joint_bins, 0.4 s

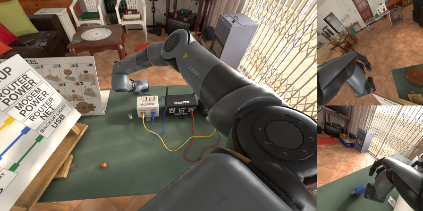R joints 86 38 -117 57 -108 74 -36, 666 -305 33, 27 -14 -95, -4 -99 14, 10, tips 17 28 107, 26 65 109, 6 43 75, -13 40 67. L joints 142 100 -108 97 -100 115 -90, 459 403 500, 9 -5 -99, -18 -98 3, 7, tips 17 -30 107, 25 -62 109, 6 -44 75, -13 -40 67. Torso joints 662. Base. Head -35 50. Camera 113 -44 612, 53 -37 -77, -57 -82 0

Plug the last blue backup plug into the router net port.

113 112 130 101 128 122 123 28 128 128 128 128 128 128 128 128 128 128 128 128 127 125 127 126 129 127 129 19 128 128 128 128 128 128 128 128 128 128 128 128 128 128 128 128 128 128
